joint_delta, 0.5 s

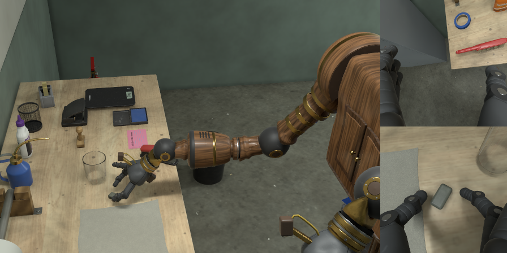R joints 20 20 68 -161 44 -94, 715 -428 35, 70 -8 -71, -7 -100 4, 50, tips 0 -35 145, 23 103 129, 0 33 147, -23 103 129. L joints 11 123 142 -103 59 -45, 466 381 476, 62 22 -76, -15 -91 -39, 126, tips 0 76 145, 23 -74 147, 0 -74 147, -23 -74 147. Torso joints 931. Camera 680 782 1105, -14 -82 -56, -99 16 2

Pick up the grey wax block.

R504491471492475499470t500517500i500500500m500483500r500500500 L501500500500501500500
